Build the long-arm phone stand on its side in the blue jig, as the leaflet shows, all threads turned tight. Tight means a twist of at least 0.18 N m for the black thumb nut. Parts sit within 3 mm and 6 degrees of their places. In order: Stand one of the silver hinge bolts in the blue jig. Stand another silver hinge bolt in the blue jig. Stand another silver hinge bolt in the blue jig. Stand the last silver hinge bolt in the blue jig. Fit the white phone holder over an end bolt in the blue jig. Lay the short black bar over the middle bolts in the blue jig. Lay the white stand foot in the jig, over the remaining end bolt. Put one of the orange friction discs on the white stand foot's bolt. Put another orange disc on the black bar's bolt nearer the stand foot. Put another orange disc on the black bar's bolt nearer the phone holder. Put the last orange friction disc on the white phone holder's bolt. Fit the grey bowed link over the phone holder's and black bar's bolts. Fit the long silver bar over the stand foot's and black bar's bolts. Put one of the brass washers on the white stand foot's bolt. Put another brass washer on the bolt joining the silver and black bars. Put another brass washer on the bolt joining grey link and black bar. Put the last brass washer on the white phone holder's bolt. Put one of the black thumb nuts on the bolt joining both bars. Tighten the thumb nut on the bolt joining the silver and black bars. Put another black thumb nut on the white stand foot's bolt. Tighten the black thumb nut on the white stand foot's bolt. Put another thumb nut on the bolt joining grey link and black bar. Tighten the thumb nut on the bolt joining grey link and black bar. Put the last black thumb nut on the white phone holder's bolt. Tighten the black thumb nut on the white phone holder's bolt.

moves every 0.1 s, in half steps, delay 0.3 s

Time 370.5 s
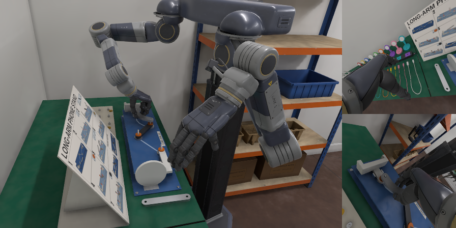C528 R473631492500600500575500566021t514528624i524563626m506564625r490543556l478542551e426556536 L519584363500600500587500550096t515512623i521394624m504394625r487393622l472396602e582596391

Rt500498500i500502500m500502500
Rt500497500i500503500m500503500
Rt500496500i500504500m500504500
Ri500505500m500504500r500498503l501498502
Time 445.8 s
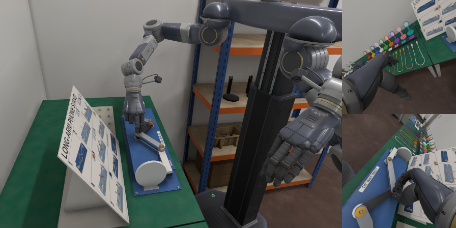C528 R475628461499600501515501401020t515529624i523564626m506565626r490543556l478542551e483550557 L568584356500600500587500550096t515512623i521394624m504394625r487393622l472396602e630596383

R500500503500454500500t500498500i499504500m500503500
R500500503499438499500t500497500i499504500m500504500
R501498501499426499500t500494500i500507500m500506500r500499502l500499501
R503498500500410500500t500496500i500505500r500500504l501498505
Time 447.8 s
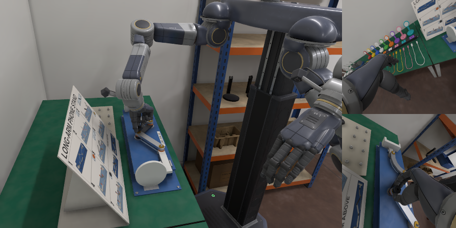C528 R475628461500600500526500597023t515526625i524564626m506564626r490540566l479539560e475546502 L568584355500600500587500550096t515512623i521394624m504394625r487393622l472396602e630596383

R503500503500554500500i499494498
R502500504500584500500t501513497i499493498m500492498r500500497
R500500503500594500500r500500497l501500497
R500500503499594501500t502513497m499492497
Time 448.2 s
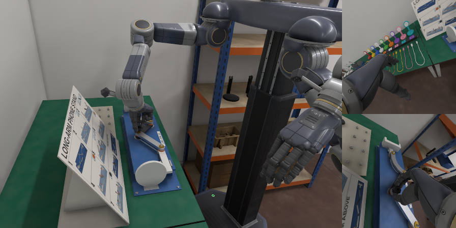C528 R475628461500600500530500595021t515527624i524563626m506564626r490540565l479539559e475546502 L568584355500600500587500550096t515512623i521394624m504394625r487393622l472396602e630596383

R500500503499594501500t503515496i499493498r500500497
R501500501500596500500t503516496i498492498m499491497r500500497l500500498
R501500501500596500500t504518495m500491496l500500498
R501500501500594500500r500501498l500500498
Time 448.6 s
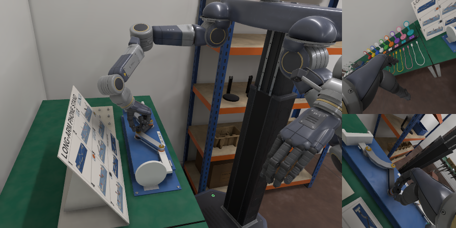C528 R475629461500600500588500547020t514528624i524562625m506564626r490540561l480539555e473551515 L568584355500600500587500550096t515512623i521394624m504394625r487393622l472396602e630596383

R501500501500594500500l500501498
R500500503499594501500i499491497r499501498
R500500503499594501500e523490588
R501500501500596500500
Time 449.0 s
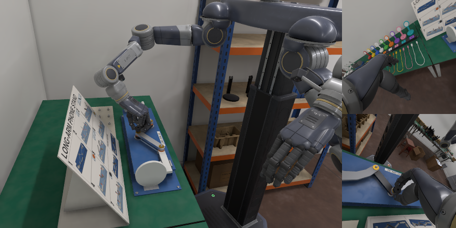C528 R475629461500600501597500475020t515528624i524563626m506563625r491540558l479539553e475554534 L568584355500600500587500550096t515512623i521394624m504394625r487393622l472396602e630596383

R501500501500596500500r500502499l500501500
R501500501500590500500
R501500501499576501500
R501500501499566501500
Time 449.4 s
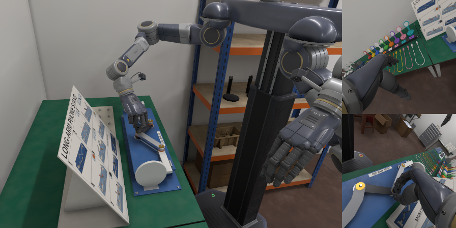C528 R475629461500600501555501417020t515528624i524562625m506563625r490541557l479540551e480549551 L568584355500600500587500550096t515512623i521394624m504394625r487393622l472396602e630596383

R501500501500552500500t502511497i499495498m500495498e491402457
R501500501500522500500t500502500i500499500m500499500
R500500500500488500500t500499500i500501500m500501500
R500500503500454500500t500498500i500503500m500502500
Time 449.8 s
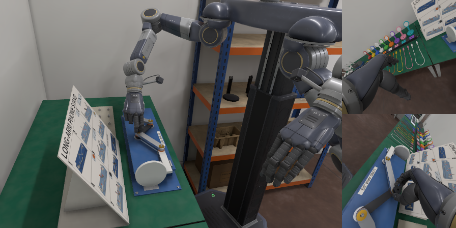C528 R475629461500600500502500400020t515528624i524562625m506563625r490543556l478541551e480531549 L568584356500600500587500550096t515512623i521394624m504394625r487393622l472396602e630596383

R502500504500432500500t500497500i500504500m500504500
R500500503499420499500t500494500i500508500m500507500r500499501l500499501
R500498500499406499500t501496500i499507500m500506500r500500503l500499504
R503498500500396500500t501499500i499504500r500499504l500499503
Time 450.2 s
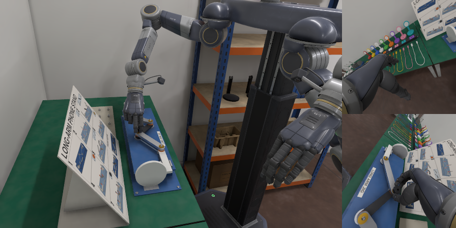C528 R475629461500600501520501402025t514525625i525565625m506565625r490543556l478541551e481544553 L568584355500600500587500550096t515512623i521394624m504394625r487393622l472396602e630596383

R503498500500392500500m500501500r500498507l501499506
R503500500500392500500
R503500503500392500500r500499505l501499504
R502498504501392501500
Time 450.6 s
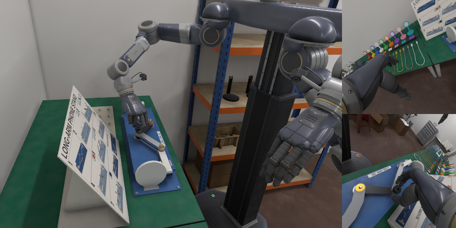C528 R475629461500600500580500440035t515522625i524572626m506572626r490542560l478540554e476553539 L567584355500600500587500550096t515512623i521394624m504394625r487393622l472396602e630596383

R500498503500394503500l500500501
R500498503500394503500
R500500503501392501500
R499498501500392500500t500506500i500494500m500494500
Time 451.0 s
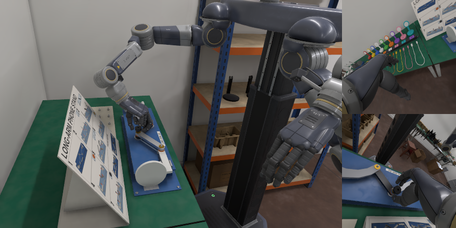C528 R475629461500600499598500518034t515522625i524571626m506572626r490540565l479539559e473552517 L568584355500600500587500550096t515512623i521394624m504394625r487393622l472396602e630596383

R500498503500394500500
R500500503500414500500t500506500i500494500m500494500
R501500501500458500500t500505500i500494500m500494500
R501500501500490500500t500500499i500494500m500499500
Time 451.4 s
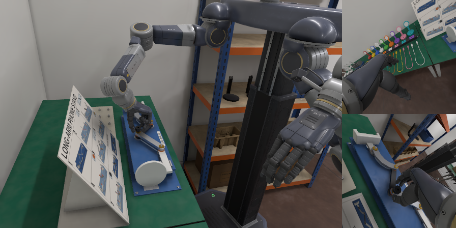C528 R475629461500600499553500585029t515525625i524569626m506569626r490540566l479539559e474547504 L568584355500600500587500550096t515512623i521394624m504394625r487393622l472396602e630596383

Rt499504499i500498499m500498499
R500500503t500511497i499497498m500496498r500500499l500500499
Rt501517496i499495498m500493497r500500497l501500497
Rt500513497m500495498
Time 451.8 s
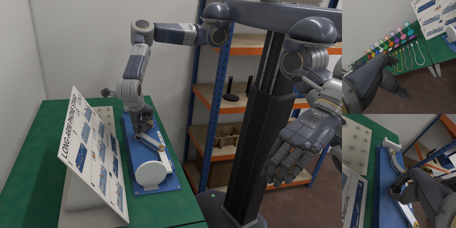C528 R475629461500600500526500597023t516526625i524563626m506565626r490540566l479539559e475546502 L568584355500600500587500550096t515512623i521394624m504394625r487393622l472396602e630596383

R502498504m500494498r500500497
Rr500500497l501500497
Rt500513496
Ri499494498m499493497r500500497
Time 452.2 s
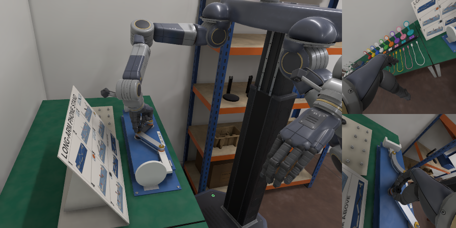C528 R475629461500600500526500596021t516529624i524564625m506565626r490540563l479539557e475546502 L568584355500600500587500550096t515512623i521394624m504394625r487393622l472396602e630596383

Rr500501497l500500498
R502500504500504500500l500500498
R502498504500536500500r500501498l500501498
R502498504500574500500
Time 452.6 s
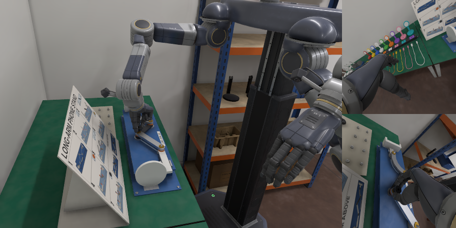C528 R475629461500600500526500596020t516529624i524563625m506565625r491540559l479539554e475545502 L568584355500600500587500550096t515512623i521394624m504394625r487393622l472396602e630596383

R500500503500592500500r499501499l500501499
R500500503500594500500
R503500503500594500500t502514496r499501499l500501499
R503500503500596500500t503515496i499494498m500492497r500501499l500501499
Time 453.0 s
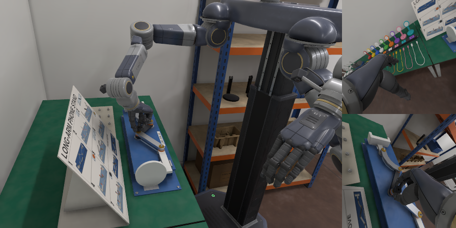C528 R475629461500600500567500574020t514529624i524563625m506565625r490541557l479540552e474549507 L568584355500600500587500550096t515512623i521394624m504394625r487393622l472396602e630596383

R501498501500596500500t503516495
R501498501500594500500t503517495i499493498m500491497r500501499
R501498501499594501500
R501498501499594501500i498493498
